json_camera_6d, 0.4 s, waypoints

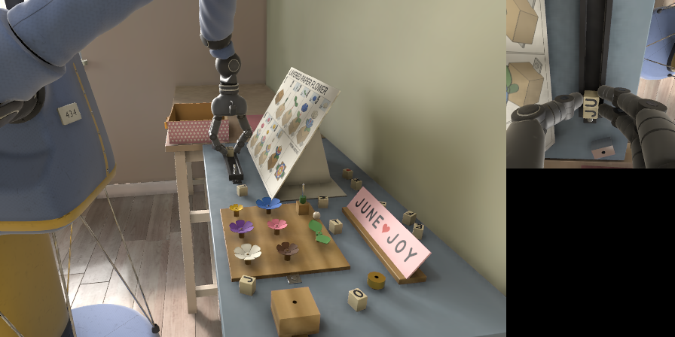R -74 -68 1215, 0 92 38, -99 5 -13, 21, tips 0 -23 177, 15 20 178, -15 22 178. Camera 1235, 0 -93 -38
{"arm": {"position": [-0.074, -0.068, 1.215], "rotation": [0.142, 0.379, -0.915, -0.990, 0.052, -0.132], "gripper": 0.021, "thumb": [0.000, -0.023, 0.177], "index": [0.015, 0.020, 0.178], "middle": [-0.015, 0.022, 0.178]}}

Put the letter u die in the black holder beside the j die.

{"arm": {"position": [-0.074, -0.068, 1.215], "rotation": [0.141, 0.379, -0.914, -0.990, 0.054, -0.130], "gripper": 0.034, "thumb": [0.000, -0.028, 0.177], "index": [0.015, 0.028, 0.178], "middle": [-0.015, 0.029, 0.178]}}
